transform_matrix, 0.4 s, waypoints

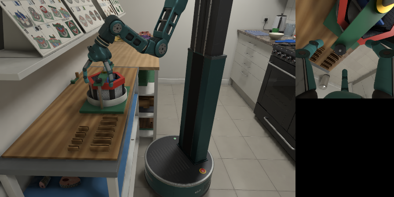R 531 93 192, 0 0 -100, -97 22 0, 122, tips 0 -70 153, 59 34 153, -60 35 153. Base. Camera 670 927 527, -35 -81 -47, -92 40 0
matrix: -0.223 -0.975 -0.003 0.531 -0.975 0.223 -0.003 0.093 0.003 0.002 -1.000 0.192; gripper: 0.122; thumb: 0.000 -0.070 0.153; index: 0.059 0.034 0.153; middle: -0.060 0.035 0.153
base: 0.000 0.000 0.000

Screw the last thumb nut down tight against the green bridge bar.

matrix: -0.094 -0.996 0.004 0.547 -0.996 0.094 0.003 0.083 -0.003 -0.004 -1.000 0.191; gripper: 0.092; thumb: 0.000 -0.060 0.153; index: 0.043 0.024 0.153; middle: -0.044 0.025 0.153
base: 0.000 0.000 0.001
